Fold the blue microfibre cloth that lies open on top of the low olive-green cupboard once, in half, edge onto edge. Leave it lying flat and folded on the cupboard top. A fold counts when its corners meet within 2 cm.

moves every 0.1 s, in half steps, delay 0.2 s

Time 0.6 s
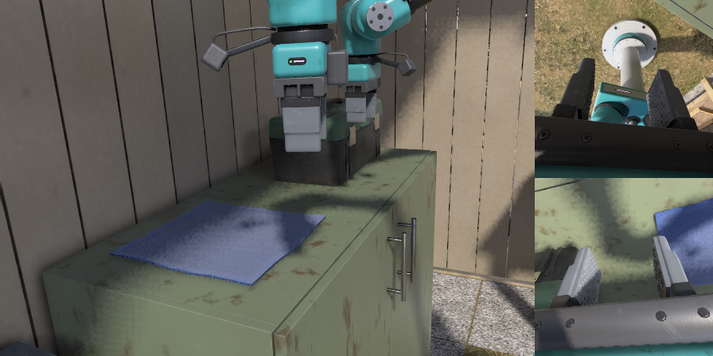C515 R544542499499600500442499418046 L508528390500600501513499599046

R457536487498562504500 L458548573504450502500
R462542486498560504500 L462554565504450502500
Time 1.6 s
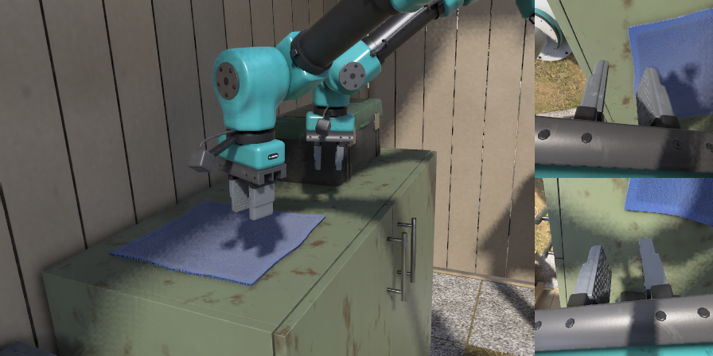C515 R526568494494600502402493517032 L490564420494600504428493569032

R496548498500540503500 L495566509502466503500
R499534498500528503500 L498548504501478502500
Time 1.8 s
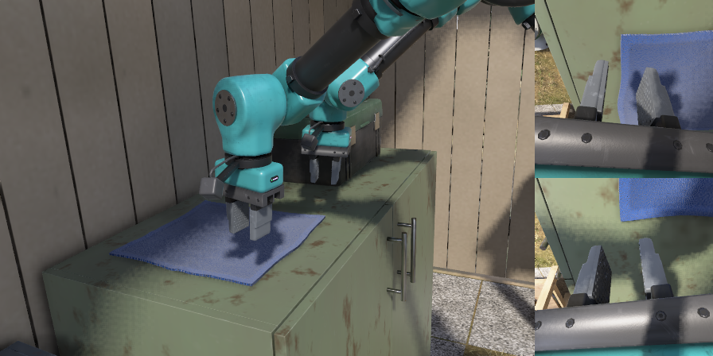C515 R525576493493600503408492539032 L488575423493600504415492553032

R499524498 L500532503
R500512500 L500516500
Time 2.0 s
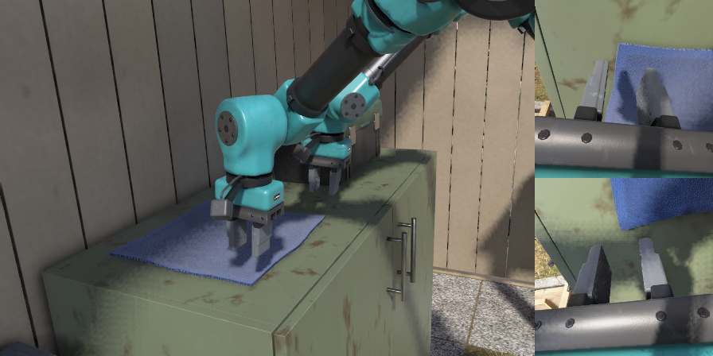C515 R525579493493600504412492547032 L488579423493600504412492547032

R498504501 L500506500
hold
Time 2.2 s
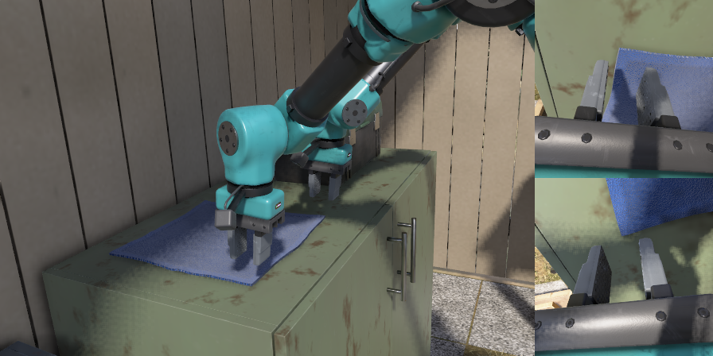C515 R524581493493600504412492547032 L488581423493600504412492547032

hold
hold
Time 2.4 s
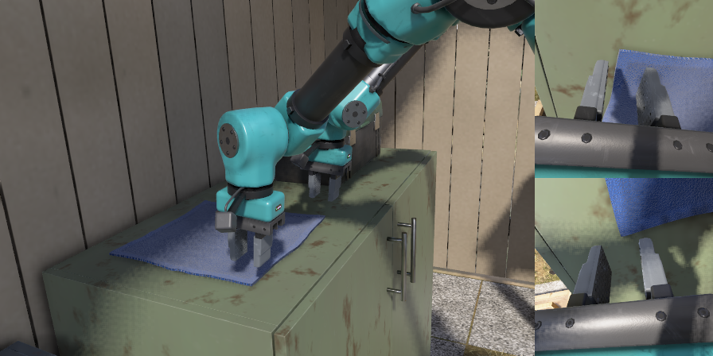C515 R524581493492600504412491547032 L488581423492600504412492547032

R500504497 L501504502
R498512494 L504512505
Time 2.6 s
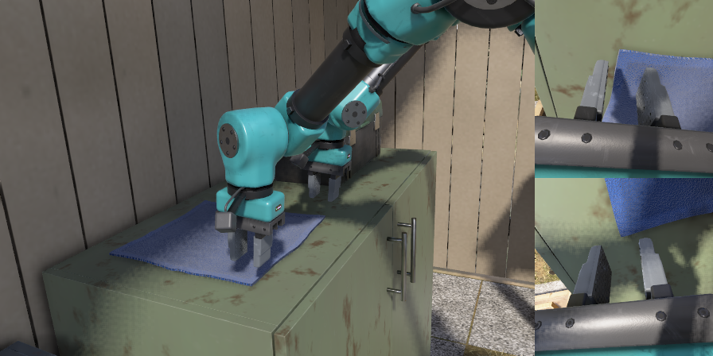C515 R524581493492600504412491547032 L488581423492600504412492547032

R494522489 L507522510
R492528483 L511528514
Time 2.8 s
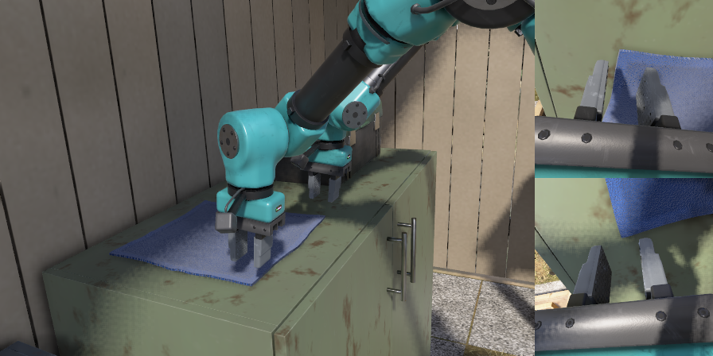C515 R524582492492600504412491547032 L488582424492600504412492547032

R492532483 L511532514501498502500
R495532486 L509534511
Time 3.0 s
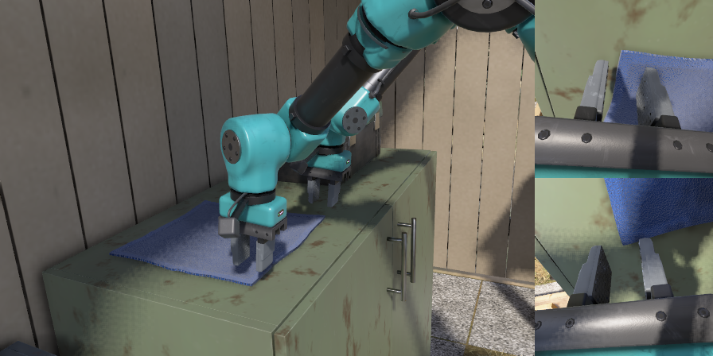C515 R523585491493600504412492547032 L490585425492600504412491547032

R498528494 L503530508
R499524498 L501524502
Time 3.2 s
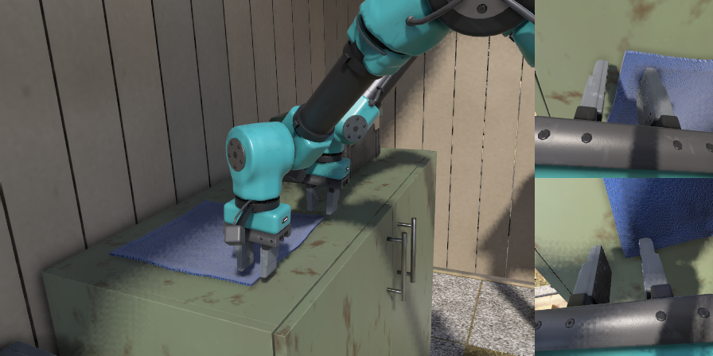C515 R523588489492600504412491547032 L490588427492600504412491546032

R500516500 L500516500
R500510500 L500510500
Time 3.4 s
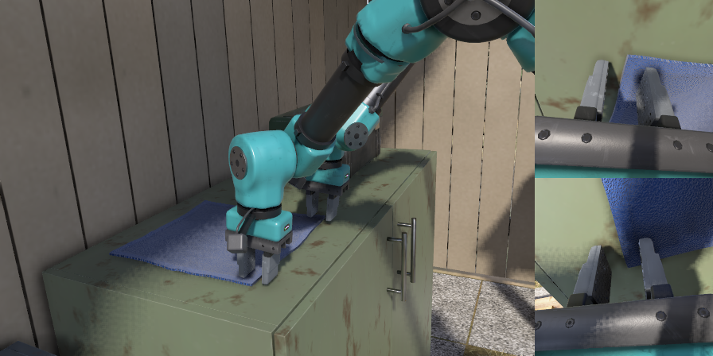C515 R523591489493600504412491547032 L491591427492600504412491546032

R500508500 L498510501
R499508498
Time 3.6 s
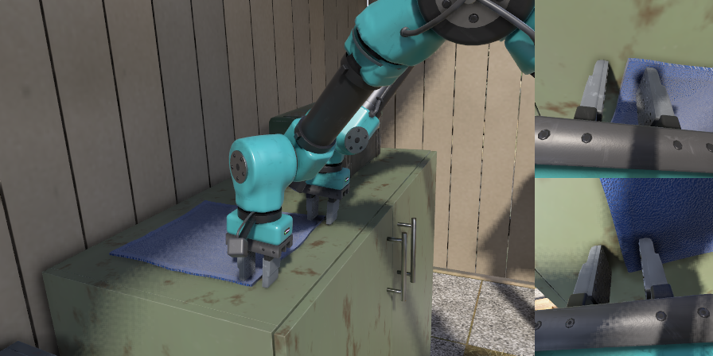C515 R523592489492600504412491547032 L491592427492600504412491546032

R497508500 L500508500
L500506500
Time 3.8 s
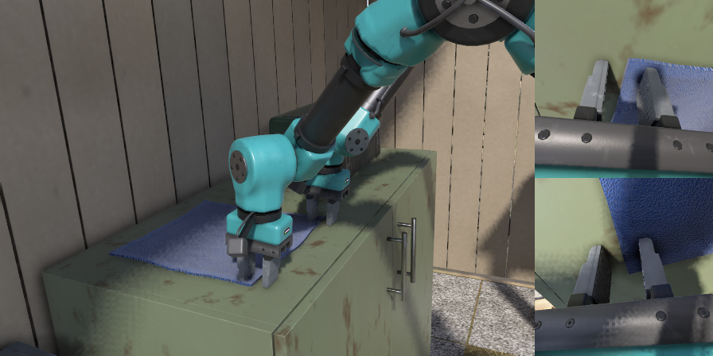C515 R523592489493600504412491547032 L491592427492600504412491546032

hold
R500508500
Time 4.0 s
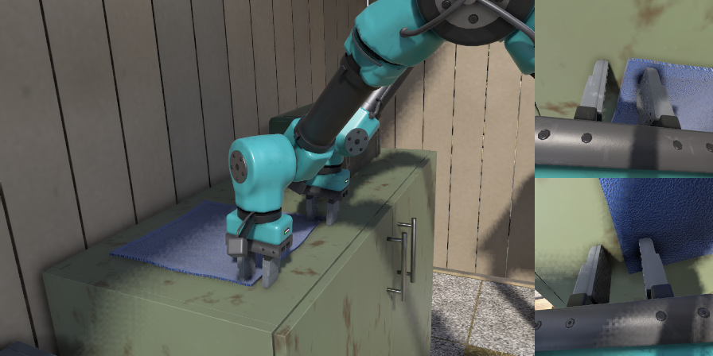C515 R523592489493600504412492547032 L491592427492600504412491546032

hold
hold
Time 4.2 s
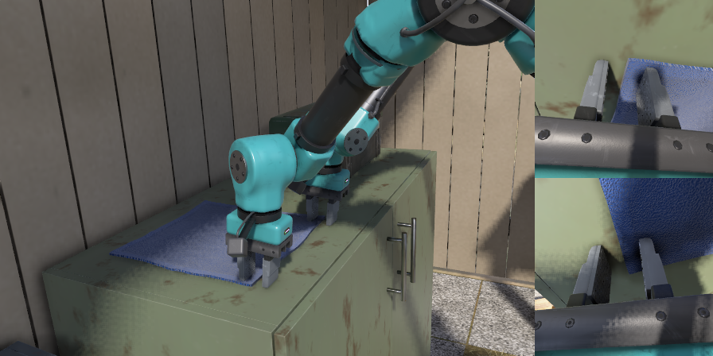C515 R523592489493600504412492547032 L491592427492600504412491546032

R494508502 L495506504
R489508506501500502468 L489506506500500500468
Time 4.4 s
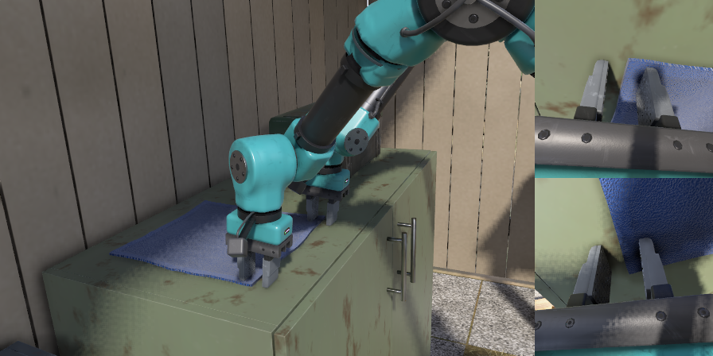C515 R523592489493600504412492547032 L491592427492600504412491546032

R485508507 L486506508
R485508507 L488506507
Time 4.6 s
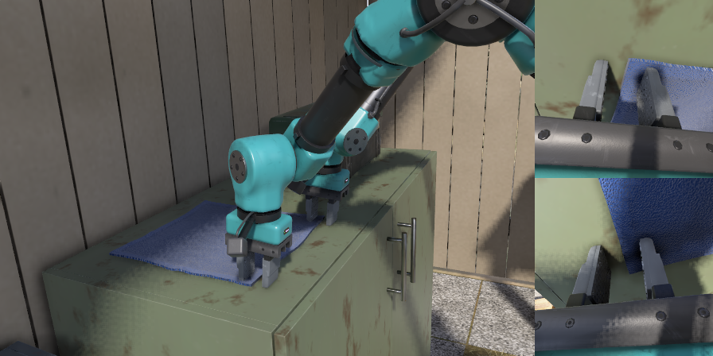C515 R522592489493600504412492547027 L490592427492600504412491546027

R489508506 L489506506
R494508505
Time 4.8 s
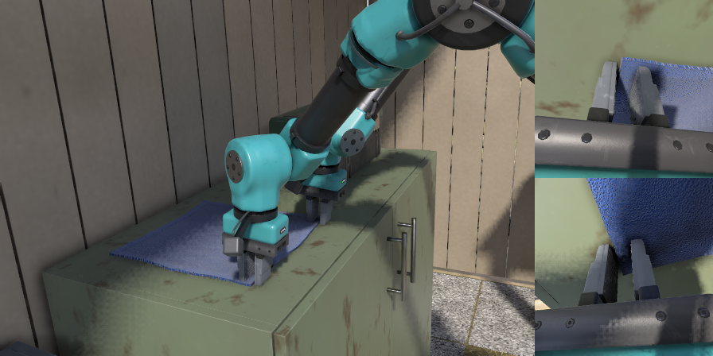C515 R520592490492600505412491547008 L488591428492600504412491546007

L498508501
R501510502499500498500 L500508500
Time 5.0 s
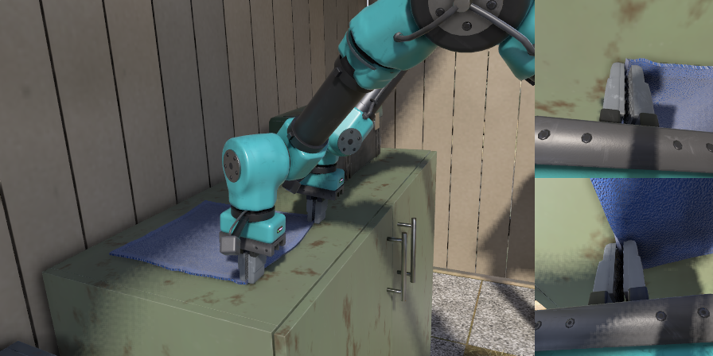C515 R519592490492600505412490547003 L488591428491600504412490546003

R503508500 L500506500
R503504500 L502502499
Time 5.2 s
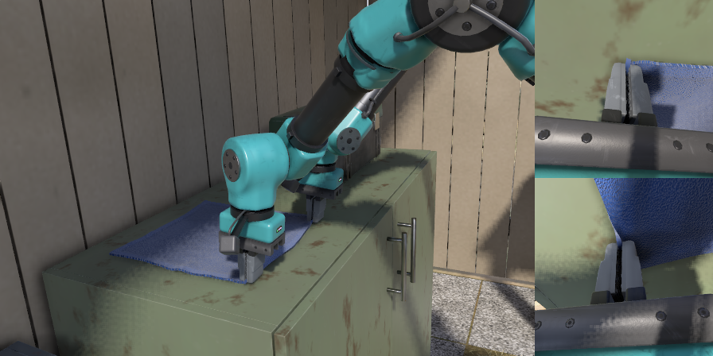C515 R519592490492600504412491547003 L488591429491600504412491546003

R504498499 L504494499
R506490498 L504488499
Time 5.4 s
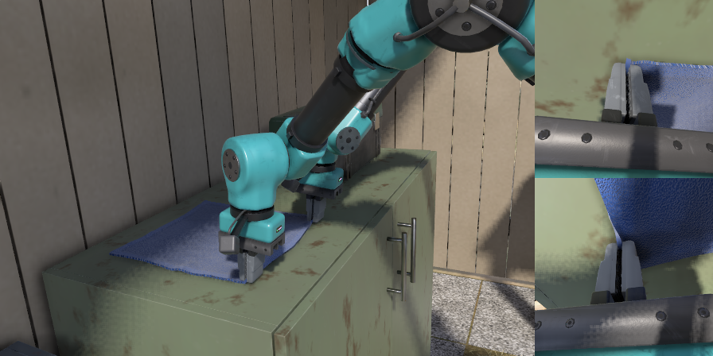C515 R519592490492600504412491547003 L488591429492600504412491546003

R506484498 L503482498
R504482499 L504480495
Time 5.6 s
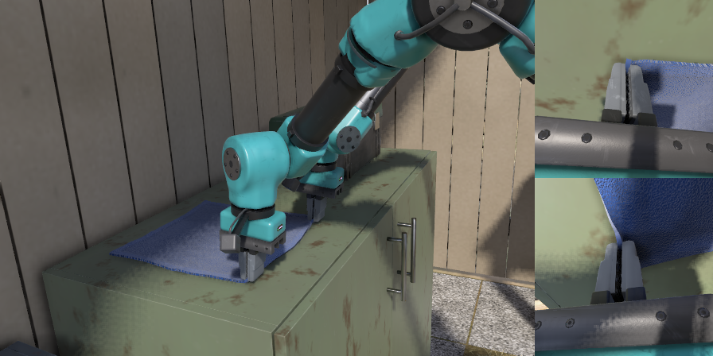C515 R520591490492600504412491547003 L488590429492600504412491546003

R503488500 L503486498
hold
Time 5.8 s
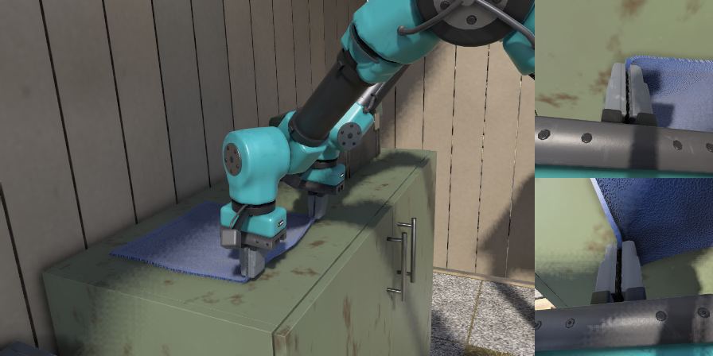C515 R520589490492600504412491546003 L489588428492600504412491546003

hold
hold
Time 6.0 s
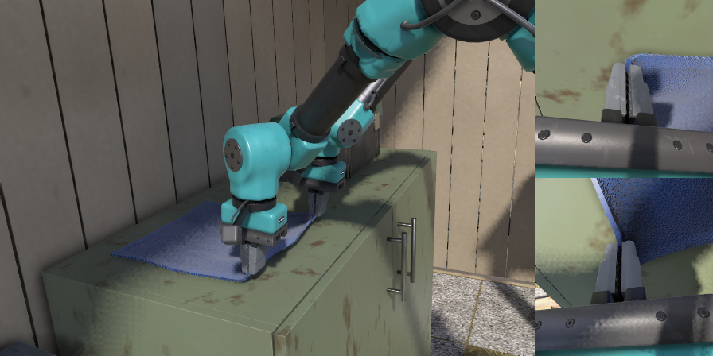C515 R520588490492600504412491547003 L489587428492600504412491546003

R508500497 L505500496
R514498492 L514498492
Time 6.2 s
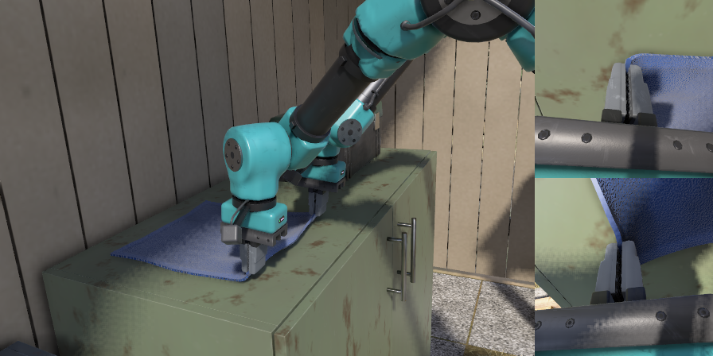C515 R520588490492600504412491547003 L489587428492600504412491546003

R526496485 L527496486
R540494480 L540492480
